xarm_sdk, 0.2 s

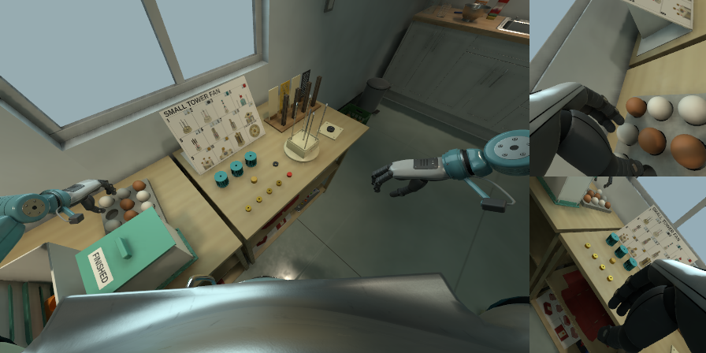R 340 -353 253, 3 2 -100, 51 86 3, 25, tips 15 27 125, 21 67 125, 5 67 125. L 423 530 123, 8 9 -99, -99 8 -7, 51, tips 15 -14 125, 21 -80 126, 4 -80 125. Base. Head -3 55. Camera 110 -4 674, 57 -3 -82, -5 -100 0
right.set_servo_cartesian([340.3, -353.0, 252.9, 178.2, 0.7, 149.6])
right.set_gripper_position(224)
right.move_thumb(14.7, 26.6, 124.7)
right.move_index(20.9, 66.6, 125.3)
right.move_middle(4.5, 67.3, 124.9)
left.set_servo_cartesian([423.4, 530.5, 123.2, -176.0, 5.7, -94.0])
left.set_gripper_position(455)
left.move_thumb(14.9, -13.8, 124.5)
left.move_index(21.5, -80.0, 125.7)
left.move_middle(3.7, -80.5, 125.3)
base.move(0.0, 0.0, 0.0)
head.move(-3.1, 54.9)

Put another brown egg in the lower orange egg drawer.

right.set_servo_cartesian([340.4, -353.0, 252.8, 178.1, 0.7, 149.6])
right.set_gripper_position(226)
right.move_thumb(14.8, 26.4, 123.9)
right.move_index(20.8, 66.7, 125.2)
right.move_middle(4.6, 67.3, 124.9)
left.set_servo_cartesian([447.7, 526.3, 91.3, -175.0, 6.8, -99.4])
left.set_gripper_position(460)
left.move_thumb(15.0, -12.8, 124.5)
left.move_index(21.4, -80.2, 125.7)
left.move_middle(3.7, -80.6, 125.3)
